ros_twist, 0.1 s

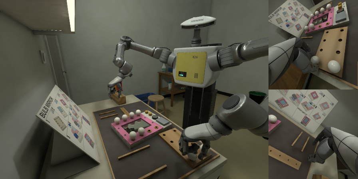R 593 -301 120, 0 0 -100, 97 -24 0, 25, tips 14 22 134, 16 79 135, 7 47 80, -11 43 71. L 612 288 50, 0 0 -100, -52 86 0, 24, tips 14 -23 135, 16 -79 135, 7 -47 80, -11 -44 71. Base. Camera 1000 444 426, -59 -75 -29, -77 63 -5

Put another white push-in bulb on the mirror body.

right_twist: {linear: {x: 0.000, y: 0.000, z: 0.000}, angular: {x: 0.00, y: 0.00, z: 0.00}}
right_gripper: {position: 0.025}
right_thumb: {thumb_x: 0.000, thumb_y: 0.000, thumb_z: 0.000}
right_index: {index_x: 0.000, index_y: 0.000, index_z: 0.000}
right_middle: {middle_x: 0.000, middle_y: 0.000, middle_z: 0.000}
right_ring: {ring_x: 0.000, ring_y: 0.000, ring_z: 0.000}
left_twist: {linear: {x: 0.000, y: 0.000, z: 0.000}, angular: {x: 0.00, y: 0.00, z: 0.00}}
left_gripper: {position: 0.024}
left_thumb: {thumb_x: 0.000, thumb_y: 0.000, thumb_z: 0.000}
left_index: {index_x: 0.000, index_y: 0.000, index_z: 0.000}
left_middle: {middle_x: 0.000, middle_y: 0.000, middle_z: 0.000}
left_ring: {ring_x: 0.000, ring_y: 0.000, ring_z: 0.000}
cmd_vel: {linear: {x: 0.000, y: 0.000}, angular: {z: 0.00}}
